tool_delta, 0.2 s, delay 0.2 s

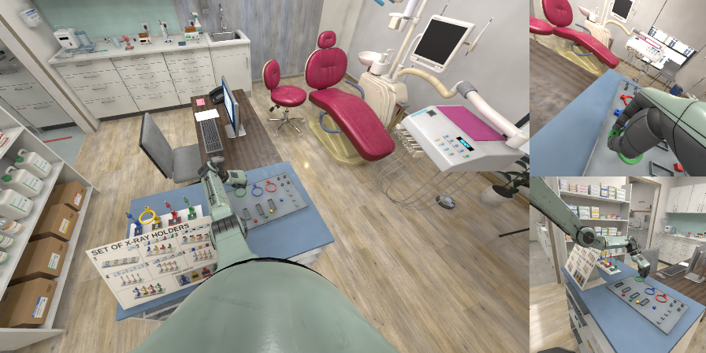R -150 841 636, -6 99 16, 94 1 33, 3, tips 20 39 149, 21 70 151, 8 53 85, -14 49 75. Base. Camera 917, 0 77 64, 100 0 0

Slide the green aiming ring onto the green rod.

R500428435498499501497t501505499i501495499m500500498r500501499 B500500500
